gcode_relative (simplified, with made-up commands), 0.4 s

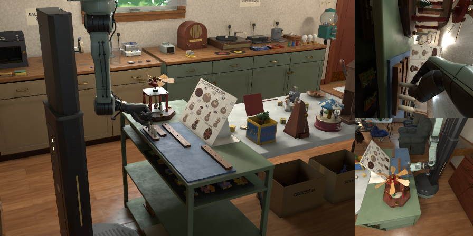R 406 182 872, 28 -80 -53, 96 25 13, 0, tips 20 42 148, 22 69 150, 8 52 87, -13 49 78. Base. Camera -529 -1707 1772, 47 79 -38, 86 -51 1

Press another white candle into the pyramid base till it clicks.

G91 G1 X0.0 Y0.3 Z20.5 A0.0 B0.0 C0.0 S0.0
M100 (thumb) 0.1 1.0 -0.6
M100 (index) 0.5 -1.2 -0.7
M100 (middle) -0.3 0.2 -4.6
M100 (ring) 0.0 0.1 -3.7
